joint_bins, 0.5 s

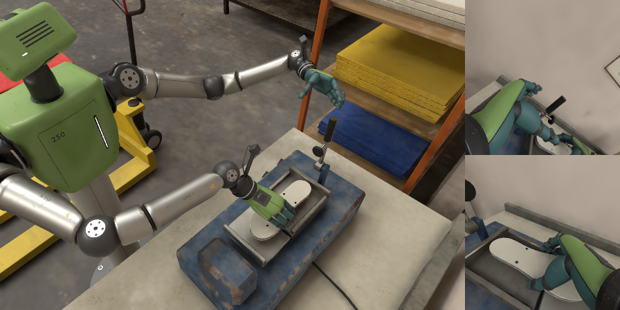R joints 81 -8 -87 64 41 -59 94, 635 241 204, 10 44 -90, 100 -5 8, 74, tips 18 3 126, 21 90 127, 4 93 127, -16 94 124, -31 92 107. L joints 35 57 12 62 114 -70 20, 586 545 395, 32 -94 -12, -95 -32 -7, 96, tips 15 12 123, 21 -106 124, 4 -106 125, -13 -107 122, -28 -104 102. Camera 842 -278 1024, -40 55 -74, 81 58 0

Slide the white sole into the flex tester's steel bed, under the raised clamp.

121 126 125 125 120 132 132 157 128 128 128 128 128 128 128 128 128 128 128 128 128 128 128 129 128 127 127 128 128 127 255 128 128 128 128 128 128 128 128 128 128 128 128 128 128 128
